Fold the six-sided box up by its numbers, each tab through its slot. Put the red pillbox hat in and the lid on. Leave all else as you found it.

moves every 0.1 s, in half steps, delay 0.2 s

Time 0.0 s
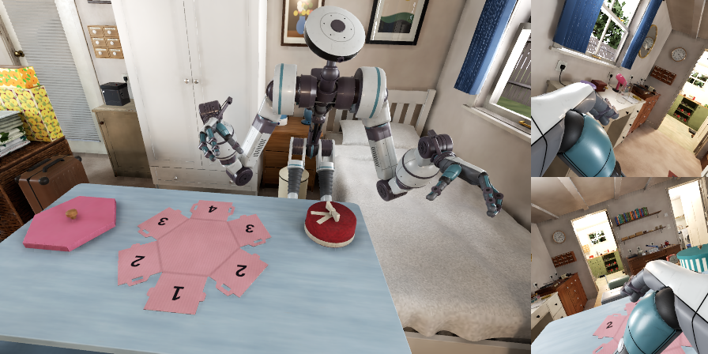C531 R470600460562554443451470418119t521486652i530630654m506630655e469681562 L644611406449548429426519565119t521513652i530370654m506370654e666681532

hold
E491499
E467496
E433492
E399489
E374486
E363485
E368485
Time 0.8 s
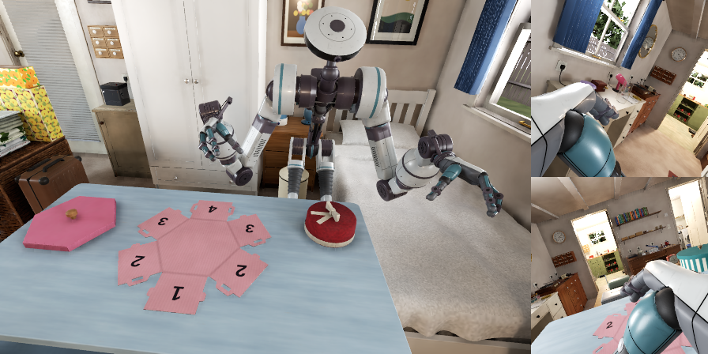C531 R470600460562554443451470418119t521486652i530630654m506630655e469681562 L644611406449548429426519565119t521513652i530370654m506370654e666681532

E388487
E423491
hold
hold
hold
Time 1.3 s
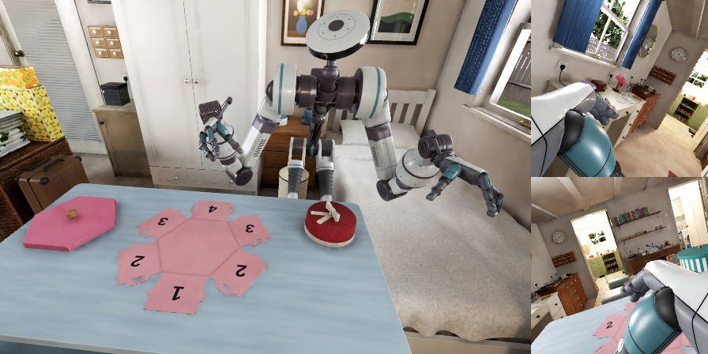C531 R470600460562554443451470418119t521486652i530630654m506630655e469681562 L644611406449548429426519565119t521513652i530370654m506370654e666681532

hold
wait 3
Li499500500m500502500
Li497500500m500524498
Li494500500m500554482
Li493500499m502566454
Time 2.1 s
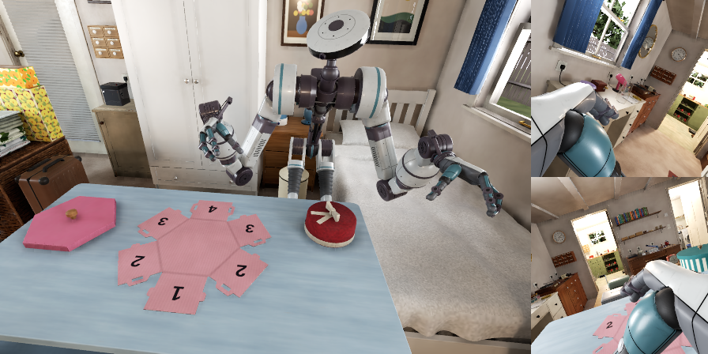C531 R470600460562554443451470418119t521486652i530630654m506630655e469681562 L644611406449548429426519565119t521514652i529370654m506377654e666681532

Lm503548449
Lm502520464
Lm501505485
Lm500502492
Lm500501494
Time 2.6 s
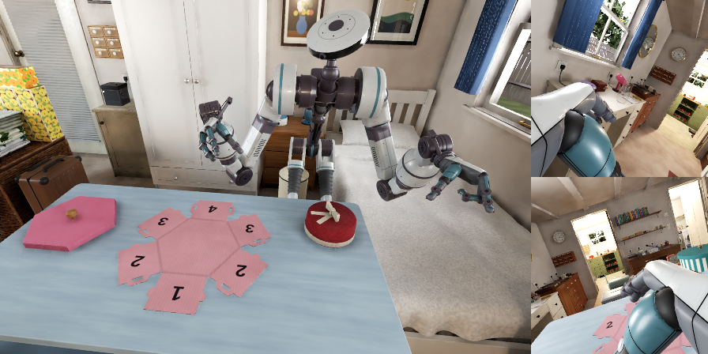C531 R470600460562554443451470418119t521486652i530630654m506630655e469681562 L644611406449548429426519565084t521514652i522374654m508445599e666681532

Ri499500500m500498500 Lm500500496
Ri497500500m500476498
Ri494500500m501446482
Ri493500499m502434454
Rm502452449
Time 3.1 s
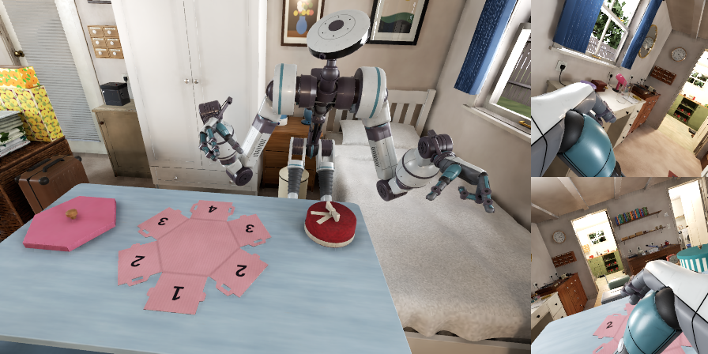C531 R470600460562554443451470418109t521486652i527630653m506602651e469681562 L644611406449548429426519565083t521514652i522375654m508446593e666681532

Rm502479464
Rm501495485
Rm500498492
Rm500500494
hold
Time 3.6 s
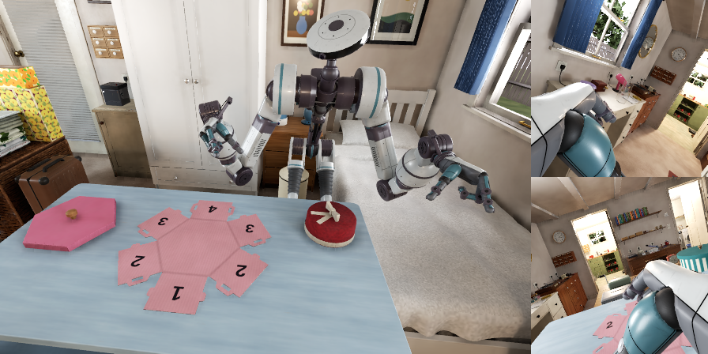C531 R470600460562554443451470418083t521486652i522625654m508554597e469681562 L644611406449548429426519565083t521514652i522375654m508446593e666681532

R500498500
R499494498500500497500e493500504
R496490498498502494500e488494510
R495488497496502493500e484492516
R495484497495502491500e482492515
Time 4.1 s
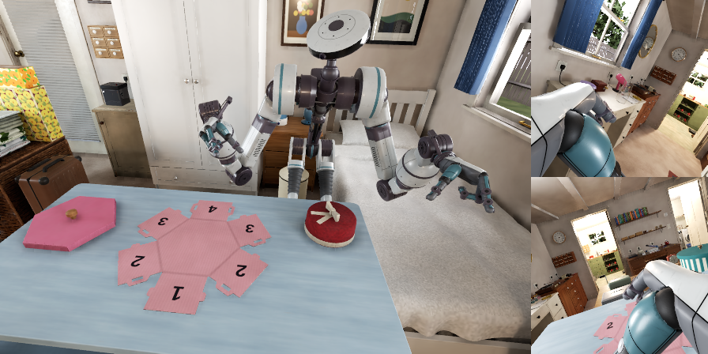C531 R470599460563553443450471419083t521486652i522625654m508554593e468680563 L644611406449548429426519565083t521514652i522375654m508446593e666681532

R495478497497502490500e474488516
R492474496497502487500e470486520
R492470496494502484500e468482524
R491468495495502481500e465482527
R492462494493502480500e461478528
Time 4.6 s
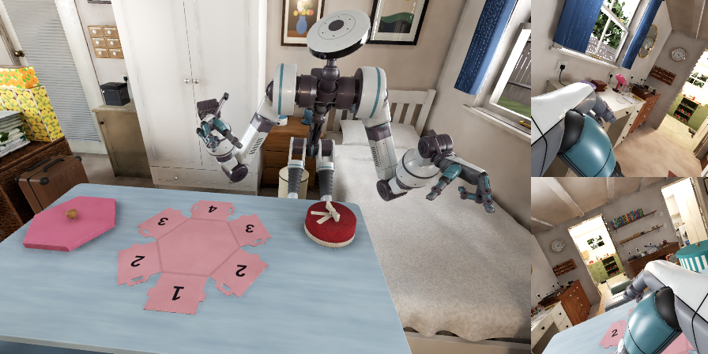C531 R468593459567544440446474420083t521486652i522625654m508554593e461677568 L644611406449548429426519565083t521514652i522375654m508446593e666681532

R492458494494502477500e458474530
R492456494492502475500e454470533
R492452494493500472500e453466534
R493448495493498470500e450462534
R495444494493498467500e447456534
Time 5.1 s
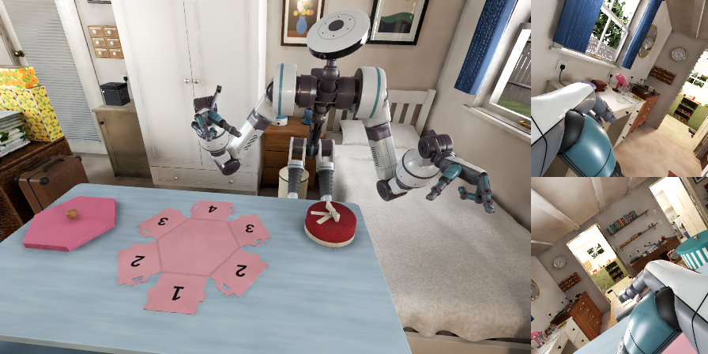C531 R467581457573527437440481422083t521486652i522625654m508554593e449669575 L644611406449548429426519565083t521514652i522375654m508446593e666681532

R495442494492496465500e446452535
R496440493493494464500e444448533
R496438493494494461500e445444531
R498436491494492458500e443438529
R499434493495490457500e445432528
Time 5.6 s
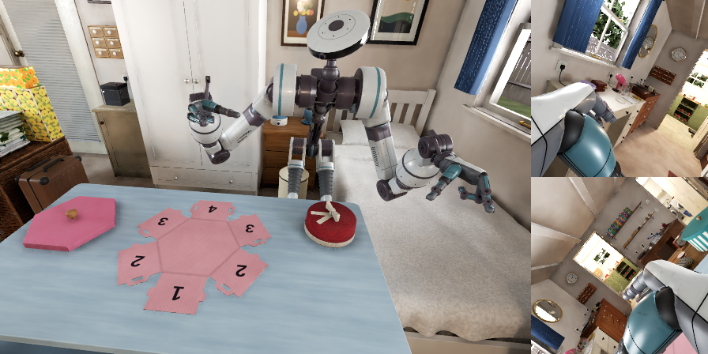C531 R466565455580500440440495420083t521486652i522625654m508554593e434656583 L644611406449548429426519565083t521514652i522375654m508446593e666681532

R498432491497488456500e444426523
R499432490497486453500e444422521
R501434489497484450500e446420516
R501434486499484449500e448416512
R502436483502482449500e450410508
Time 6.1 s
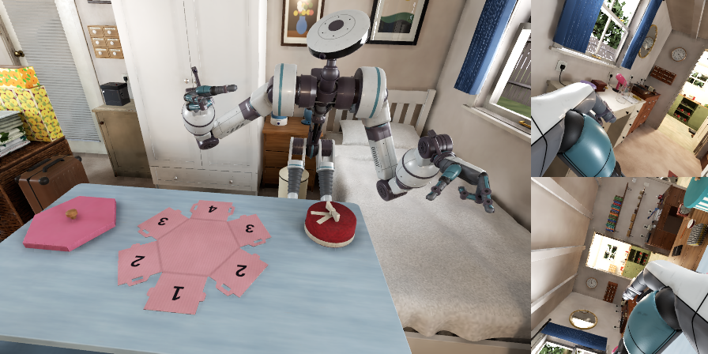C531 R466546454580467450452515413083t521486652i522625654m508554593e420637589 L644611406449548429426519565083t521514652i522375654m508446593e666681532

R503438482503478448500e453408500
R503440479502476446500e455406496
R502444477503476445500e460404492
R504448473505476446500e463402484
R504450471508474447500e466402479
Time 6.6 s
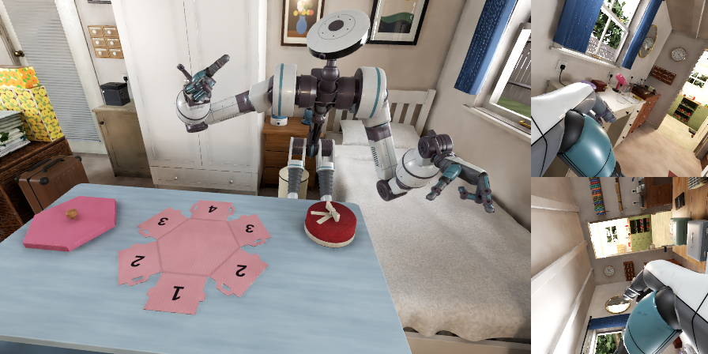C531 R466529449565433463481533407083t521486652i522625654m508554593e408613589 L644611406449548429426519565083t521514652i522375654m508446593e666681532

R504456468508472447500e470402473
R503462463508472444500e474404469
R505468462509470445500e481406461
R505472459509470445500e484408456
R508478457510470447500e487412453
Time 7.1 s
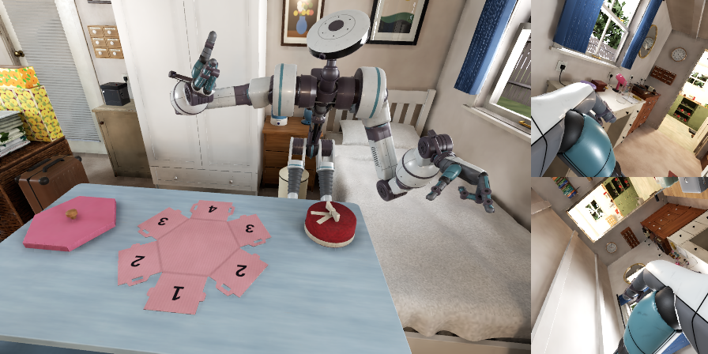C531 R466517441536411471522538410083t521486652i522625654m508554593e401589582 L644610406449548428426519565083t521514652i522375654m508446593e666681532

R511482457510470447500e492416447
R512488456509470448500
R514492454507470450500
R516498453509472451500
R517500455508472454500
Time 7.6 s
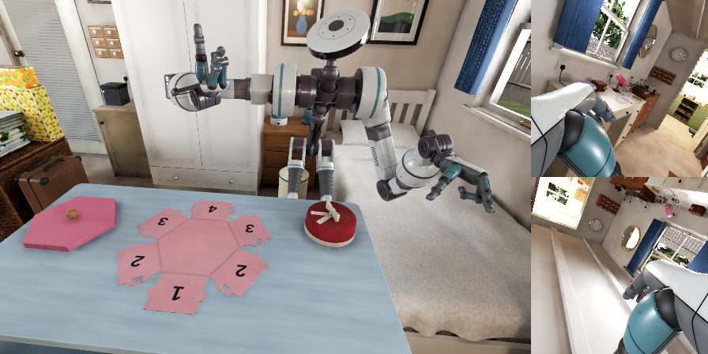C531 R467513430501405468560526424083t521486652i522625654m508554593e399567568 L644611406449548429426519565083t521514652i522375654m508446593e666681532

R518506456507472455500
R519508458505472456500
R523514459507474458500
R522514461505474459500
R523516462505476462500
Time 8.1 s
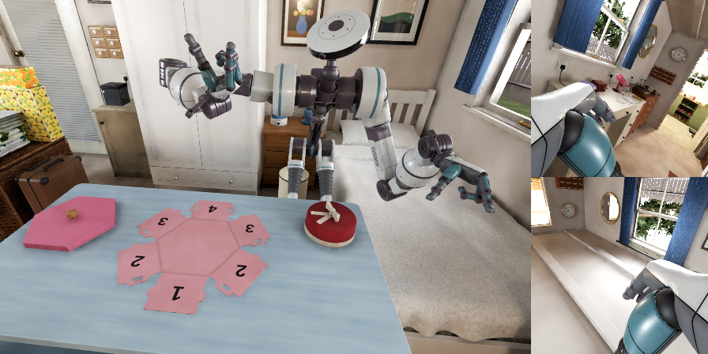C531 R471514419474412459582502443083t521486652i522625654m508554593e402552552 L644611406449548429426519565083t521514652i522375654m508446593e666681532

R523518465503478463500
R523520468503478466500e519468445
R521520472503480469500e522468448
R521518475503482472500e521474451
R520520478501484473500e521478451
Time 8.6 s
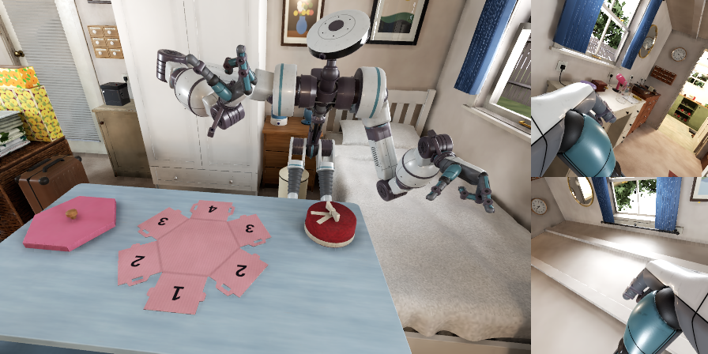C531 R476519410458425449589476461083t521486652i522625654m508554593e406543538 L644611406449548429426519565083t521514652i522375654m508446593e666681532

R519518479501484476500e521480456
R519518482500486479500e519484461
R516516484500488482500e517488465
R515512487500490484500e517490467
R512512490500492487500e514494473
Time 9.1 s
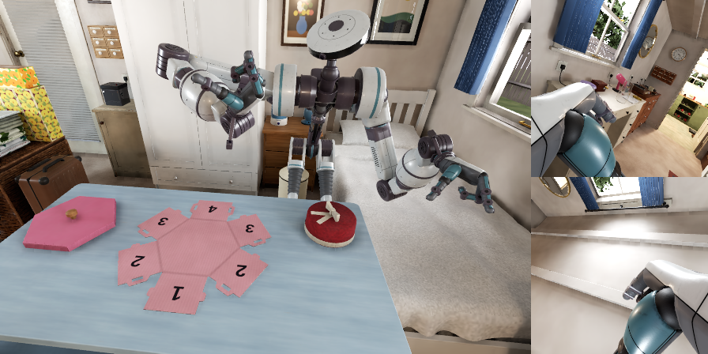C531 R480524404450435443587458473083t521486652i522625654m508554593e411538527 L644611406449548429426519565083t521514652i522375654m508446593e666681532

R511510491499494490500e512494477
R508506494499496490500e509494482
R505506496501496494500e507496489
R504504499500498497500
hold
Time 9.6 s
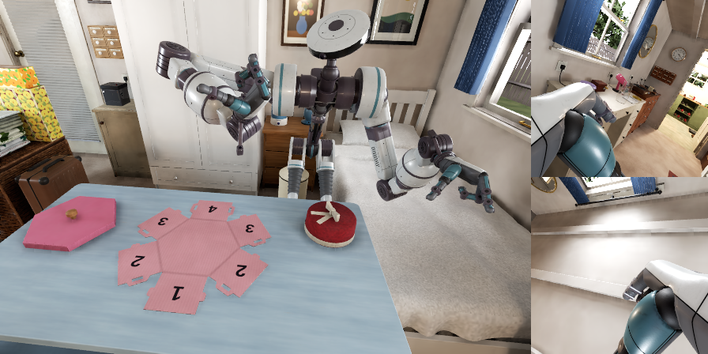C531 R483527402448439440584450477083t521486652i522625654m508554593e414537522 L644611406449548429426519565083t521514652i522375654m508446593e666681532

hold
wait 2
L496496498
L489490496499504498500
L481482493496506495500
L473474489493510495500e517488480
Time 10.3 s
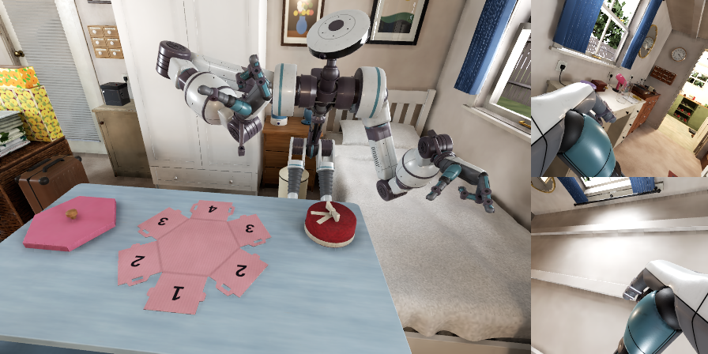C531 R483527402448439440584450477083t521486652i522625654m508554593e414537522 L643610406449548429426519565083t521514652i522375654m508446593e666680531

L463464487492512494500e524484472
L454456486489514491500e527478464
L446450485488518489500e528474458
L439444486487520487500e534468453
L433440488486522486500e537462448
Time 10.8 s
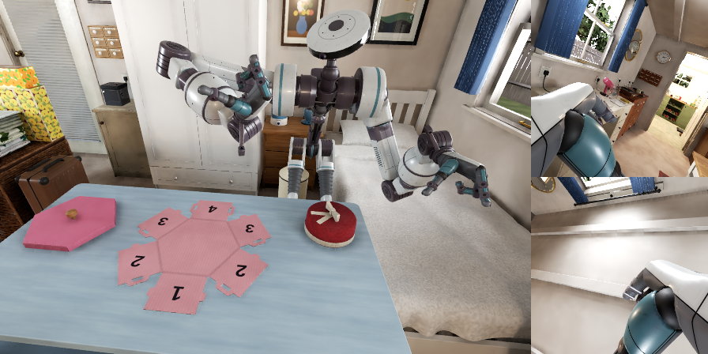C531 R483527402448439440584450477083t521486652i522625654m508554593e414537522 L634602403446547431435528570083t521514652i522375654m508446593e672676523

L427438491484524484500e540456445
L423438492483526483500e543450446
L421438496483526480500e548442445
L420440501483526480500e550436445
L421442506483528480500e552430446
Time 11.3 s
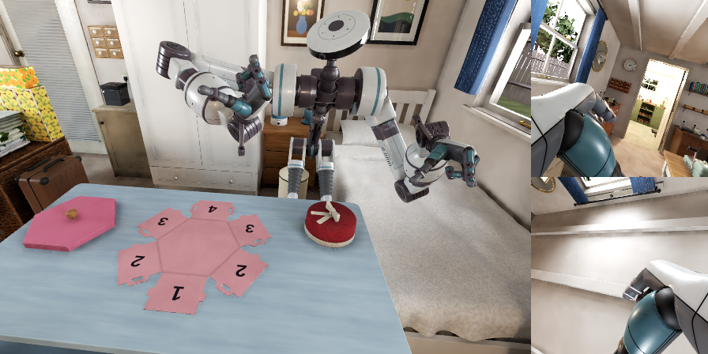C531 R483527402448439440584450477083t521486652i522625654m508554593e414537522 L616587400439547436455545577083t521514652i522375654m508446593e682664509

L423448507484528477500e553424448
L428454508485526476500e555418451
L434462511485526476500e556414458
L441468513486524477500e557412465
L449474514488524476500e559408471
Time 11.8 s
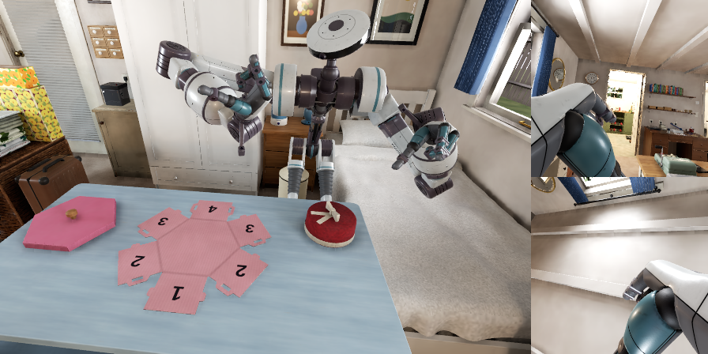C531 R483527402448439440584450477083t521486652i522625654m508554593e414537522 L596574402435551444483562576083t521514652i522375654m508446593e694644495

L461480512488522476500e557406478
L471486512491518476500e557406487
L481490508492516478500e555406494
L490494506493514480500e555404501
L498498504493512480500e552410506
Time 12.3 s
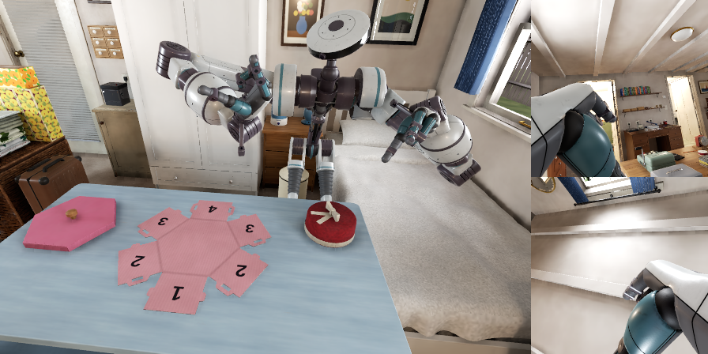C531 R483527402448439440584450477083t521486652i522625654m508554593e414537522 L585569405438560449510570571083t521514652i522375654m508446593e708621490

L507500502495510481500e547416513
L514500501497508484500e544420518
L521500500498506486500e543424524
L527500498498506486500e540432526
L529500497498504488500e533438527
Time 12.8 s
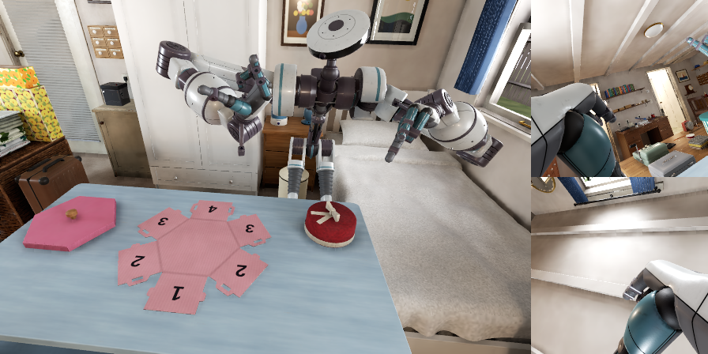C531 R483527402448439440584450477083t521486652i522625654m508554593e414537522 L586569406444567451527570566083t521514652i522375654m508446593e719601493

L530500496499502490500e532446528
L531500497499500493500e528450531
L533502496501500494500e526458531
L531500497501500494500e520464527
L529500497e518472524
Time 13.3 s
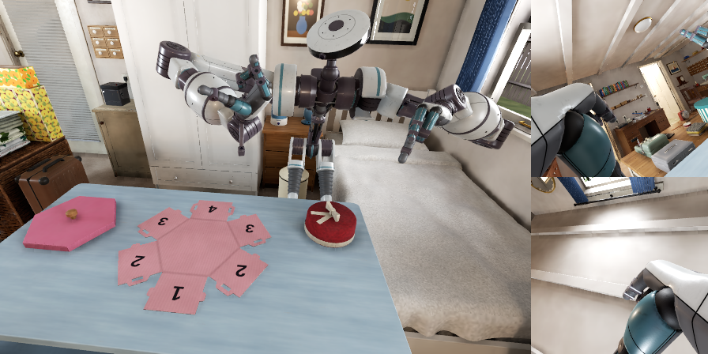C531 R483527402448439440584450477083t521486652i522625654m508554593e414537522 L594569405450571451535569564083t521514652i522375654m508446593e727587500

L524498498500500497500e516478523
L519500497500500497500e511482517
L514498498e509488514
L510500499e506490510
L506500501499498498500
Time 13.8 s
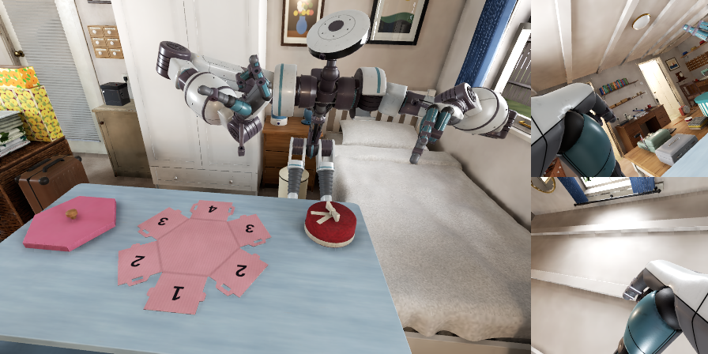C531 R483527402448439440584450477083t521486652i522625654m508554593e414537522 L600569404452573451537567564083t521514652i522375654m508446593e730582505

hold
hold
hold
R490524488513506494500t500503501i499496501 L473512502501502492500t500497501i499504501
R479550478530512486500t500506501i499493500 L443526506502506483500t500494501i499507500
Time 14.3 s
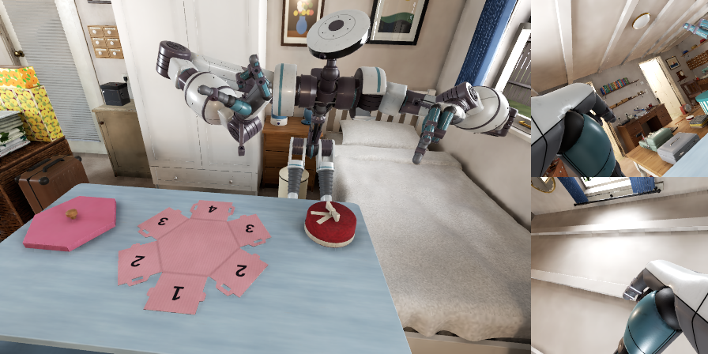C531 R483527402448439440584450477083t521486652i522625654m508554593e414537522 L601569404453573450537568564083t521514652i522375654m508446593e731581506

R468578464546518477500t500509501i500490500 L407542510501510473500t500490501i500510500
R462596454557522471500t500511500i500491499 L387552511501512467500t500489500i500509499e432508397
R458608447565524466500t500511500i500491500 L374556511499514464500t500490500i500509500e415504386
R459612445567524462500t500511500i500491500 L370558510498516463500t500490500i500509500e402502383
R459612445568522459500t500510500i500490495 L368558511497518466500t500490500i500505500e398502390
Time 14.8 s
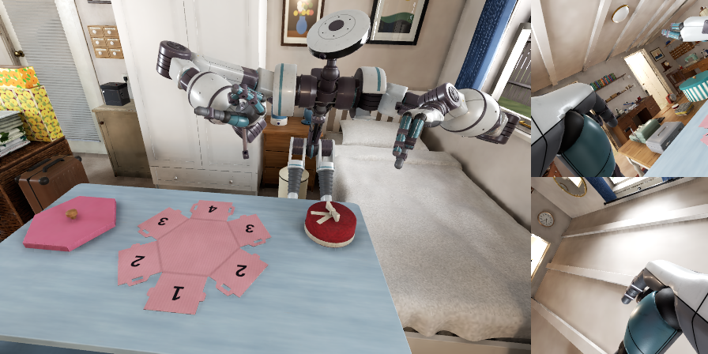C531 R475545394432471433570450450065t522498653i521613655m508554593e416536520 L583579407464581454554558561065t522502653i521387655m508446593e717584485

R460614442565522456500t500509499i501490489 L368558511497520469500i500504500e388498398
R458612441564520452500t500510494i502490485 L368558511497522469500t500495500i500503498e389498408
R459614438563520450500t502512486i503491486 L368560511497522471500t500496499e383498416
R457614437559518446500t502511482i501496492 L367560509497520474500t500494500i500505500m500500499e378498422
R459616435556516443500t502507486i501497496 L370562510495520475500t500499500i500499500e375500432
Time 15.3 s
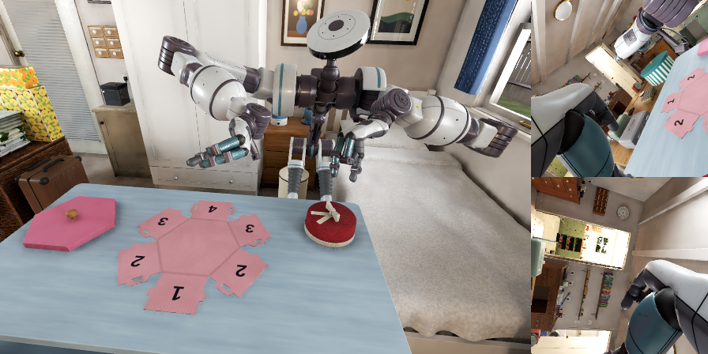C531 R464576380420532449542468415039t522515650i523595641m508554593e422531510 L550594410481588456578540548049t522490653i521397654m508446593e689584460

R457620437552516438500t500504493i500497499 L370562510496520477500t500499500i500501500e375500441
R456618435545514436500t500504498 L371560511496520480500t499501499i500498499e375502451
R458620434540512435500i500498500 L372560513497520484500i500499500m500500501e377504459
R455618433533512436500 L376558510497518484500e381504467
R456616435525510437500t500500499i500498499m500500499 L378558510498516486500e382506474
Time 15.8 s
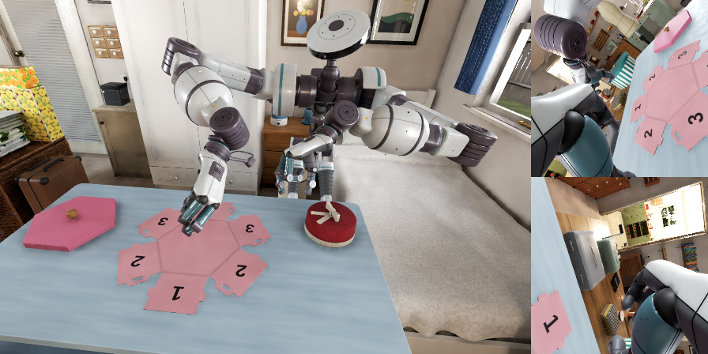C531 R454608366445583486519496402025t524526633i525589635m508554593e430537497 L518609412492589456592524532045t521487652i521397653m508446592e657584445

R453614438518510441500t500501500i500500499m500500499 L381556511497514487500e381512482
R455604443510508450500i500501500m501500500 L380558512497514490500e379516489
R462590451505506459500i500501500m500500501 L377560515497514490500e378514495
R474560469499504474500 L375564516499514490500e374514501
R487528487498502488500 L375562516498512491500e371514508
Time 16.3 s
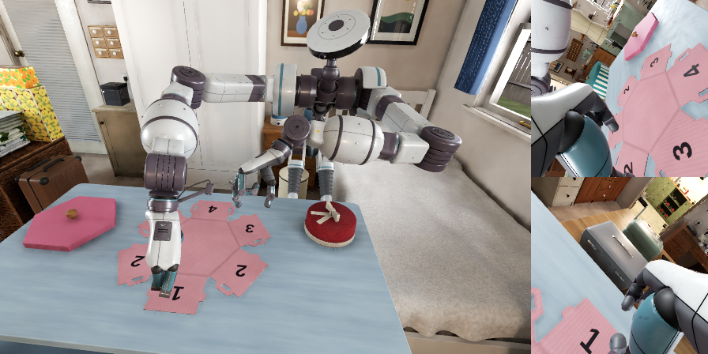C531 R446636351491599507513508401023t524528633i525589635m509554593e436561483 L487624415498589455597512519046t521487652i521397653m508446593e626586441

R496502498 L389554514496510493500
L409546513498508494500
L443526506
L476514502
hold
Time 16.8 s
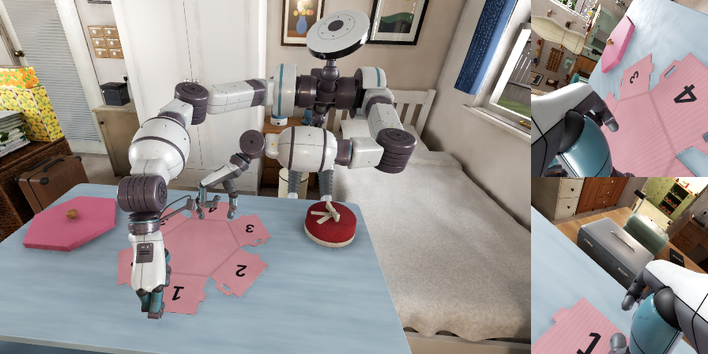C531 R444642349499600507512507401023t524528633i525589635m508555593e437565481 L460638419501588453599504510046t521487652i521397653m508446593e599589444

hold
L502498499500502500500
hold
L500500497500500500500
hold
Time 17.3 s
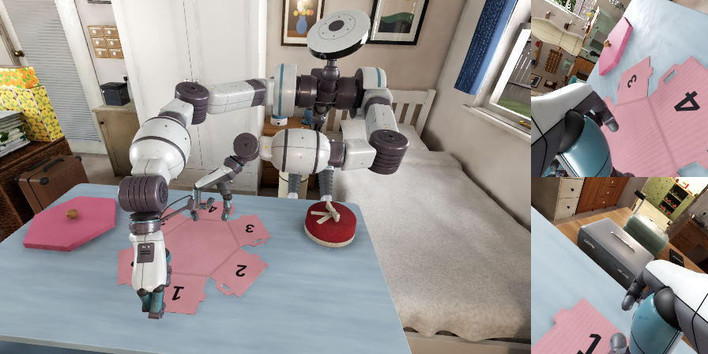C531 R444642348499600507512507401023t524528633i525589635m508555593e437565481 L458639419500588453600504509046t521487652i521397653m508446593e599589444

L502500499
R498512501 L498512501
R494530502 L493530504
R491542502 L490542503e490522506
R492540499 L488542502e490520506
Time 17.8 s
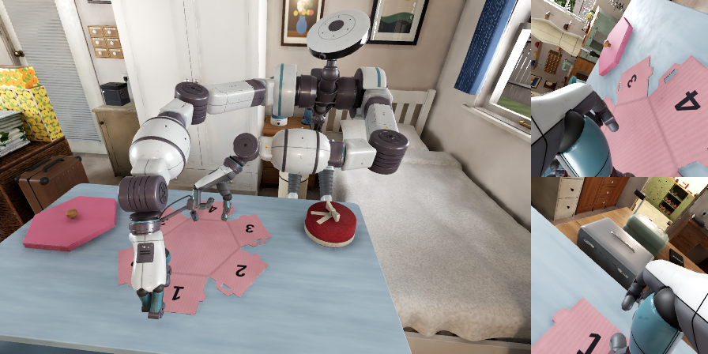C531 R444643349499600507512507401023t524528633i525589635m508555593e437566481 L458640419500589453599504509046t521487652i521397653m508446593e598591444

R494534499 L491538502500502500500e494516505
R498530501 L497536503e498518504
R498518501 L500524500
hold
Ri500500501
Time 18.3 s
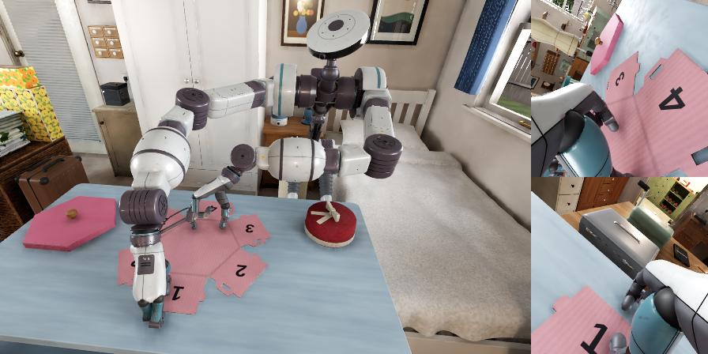C531 R442652349499600507512507401023t524528633i525589635m508555593e438571481 L456649420500588453600504508046t518488651i521397653m508446593e596594445

L502514493
R499506498 Lt505500501
R498508501
R498510507 L501518492t506500501
R499512514 L499522490
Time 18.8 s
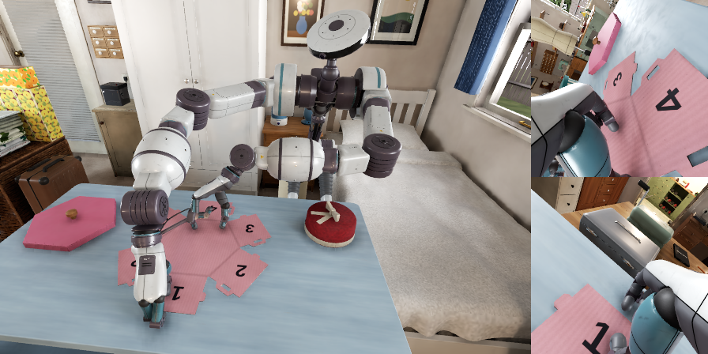C531 R442652349499600507512507401023t524528633i525588635m508555593e437570481 L456649421502588453600503509046t517487651i521397653m508446593e596594445

R500512516 Lt507500501
R499510511
R498504507502500499500 Lt508499501
R498498507500500500500i500498501 Lt507499501
R499490506
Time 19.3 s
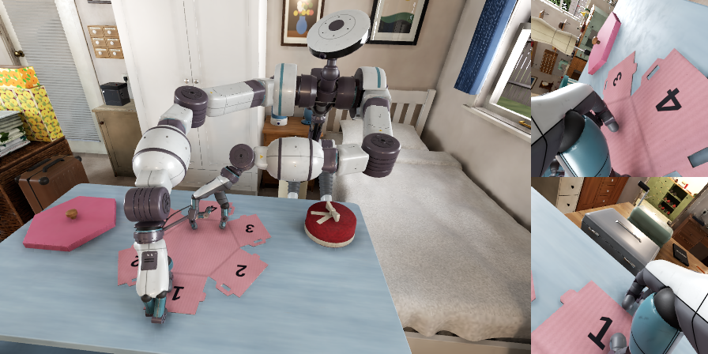C531 R442652352499600506512506401024t524528633i525591635m508555593e434569484 L456649421502588453600502509046t517488652i521397653m508446593e595594446

R499480506497500500500i500495499 Lt506498501
R498470507496500498500i501493498 Lt505498501
R499460514494500499500i501492497 Lt504497501
R500452521493500498500i501491497
R501450533492498499500i502490496 Lt503496501
